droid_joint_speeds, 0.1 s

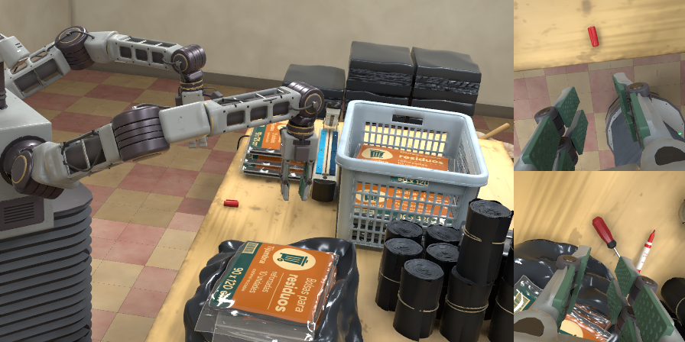R joints -23 124 21 72 121 -94 -64, 549 -599 1011, 0 -1 -100, 87 -49 1, 32. L joints 121 -2 -98 69 -64 86 -145, 542 -174 1005, 13 -9 -99, -57 -82 1, 42. Torso joints 145. Camera -542 -1803 1713, 58 72 -38, 80 -60 8

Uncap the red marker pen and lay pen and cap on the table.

done
